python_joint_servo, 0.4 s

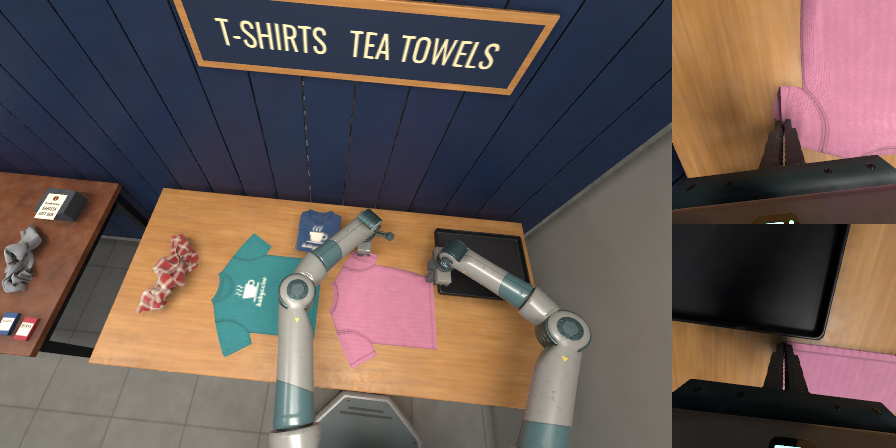R joints 95 26 -104 81 -84 79 -37, 697 -151 815, 0 0 -100, -100 -1 0, 4. L joints 91 15 -98 56 -85 84 -49, 774 126 815, 0 0 -100, -100 -2 0, 5. Torso joints 593. Base. Camera 277 214 1970, 47 2 -88, 11 -99 4
right.servo_j([1.659, 0.451, -1.814, 1.408, -1.465, 1.380, -0.641])
right.gripper.move(0.004)
left.servo_j([1.584, 0.261, -1.712, 0.970, -1.482, 1.459, -0.851])
left.gripper.move(0.005)
torso.move(0.593)
base.move(0.000, 0.000, 0.000)

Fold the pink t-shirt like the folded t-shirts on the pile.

right.servo_j([1.677, 0.477, -1.818, 1.481, -1.510, 1.349, -0.587])
right.gripper.move(0.000)
left.servo_j([1.616, 0.302, -1.716, 1.080, -1.511, 1.433, -0.780])
left.gripper.move(0.006)
